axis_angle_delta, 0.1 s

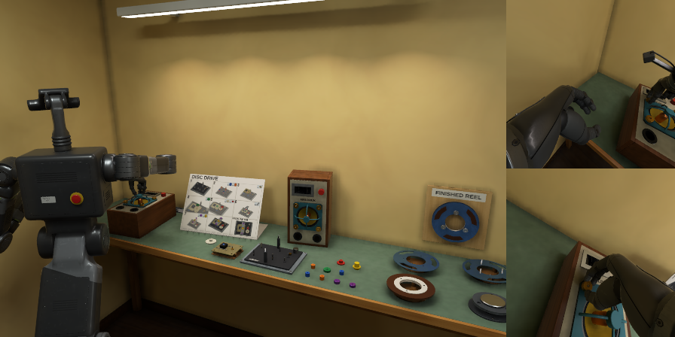R 557 -126 153, 1 0 -100, 76 -65 0, 12, tips 10 34 123, 24 61 125, 6 62 125, -10 40 60, -21 40 55. L 403 131 221, 25 -66 -71, -94 -35 0, 29, tips 15 -25 124, 24 -68 125, 6 -69 126, -10 -40 66, -21 -39 60. Base. Camera -1505 -610 836, 96 -7 -26, -8 -100 -2

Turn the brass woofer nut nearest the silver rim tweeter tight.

right position: 0.1 0.1 -0.1; rotation: 0.00 0.00 -1.00 14.5; gripper: 0.0; thumb: 1.0 2.8 -1.2; index: -0.3 -1.4 -0.5; middle: 0.0 -1.4 -0.6; ring: 0.0 0.0 -0.2; little: 0.0 0.0 -0.1
left position: 0.0 0.0 0.0; gripper: 2.9; thumb: 0.0 0.1 0.0; middle: 0.0 0.0 0.0; ring: 0.0 0.0 -0.1; little: 0.0 0.0 0.0
base: 0.0 0.0 0.0
